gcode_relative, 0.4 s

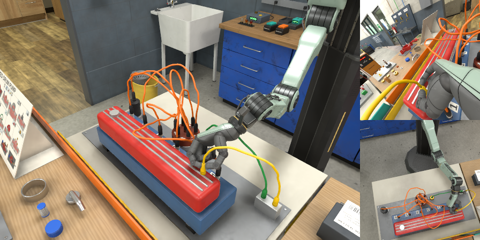R 779 482 1020, 45 68 -58, 72 -66 -20, 0, tips 17 43 126, 26 68 130, 8 54 76, -13 52 67. Base. Camera 981 1009 1618, -20 -78 -59, -97 25 -1

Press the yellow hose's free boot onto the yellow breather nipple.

G91 G1 X-0.4 Y0.0 Z0.0 A0.4 B0.4 C0.4 S0.0
